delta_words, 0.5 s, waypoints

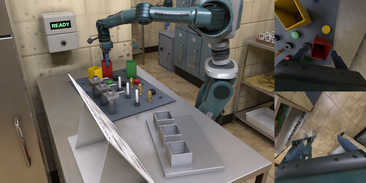R 207 387 1809, 0 100 0, 24 0 97, 110. L -192 487 1375, 0 100 0, -29 0 96, 78. Base. Camera 1475, -1 45 89, 100 2 0

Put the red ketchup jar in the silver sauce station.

R right 0 L down 20 tipaway 0 B500500500
